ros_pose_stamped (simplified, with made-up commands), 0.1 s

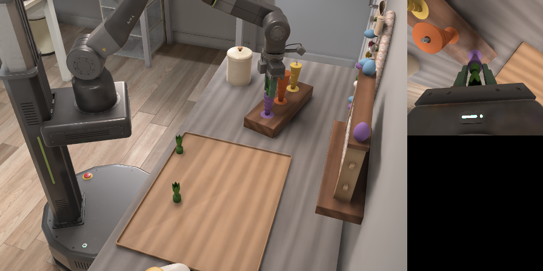R 645 -179 147, 0 0 -100, 1 -100 0, 34. Base. Camera 229 -1293 934, 13 76 -64, 98 -18 -1
pose: {position: {x: 0.6452, y: -0.1787, z: 0.1467}, orientation: {x: 1.000, y: 0.007, z: -0.001, w: 0.001}}
gripper: {position: 0.0345}
base: {forward: 0.0000, left: 0.0000, turn_left: 0.000}

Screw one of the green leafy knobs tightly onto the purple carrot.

pose: {position: {x: 0.6453, y: -0.1784, z: 0.1509}, orientation: {x: 1.000, y: 0.017, z: -0.001, w: 0.001}}
base: {forward: -0.0001, left: 0.0001, turn_left: 0.000}
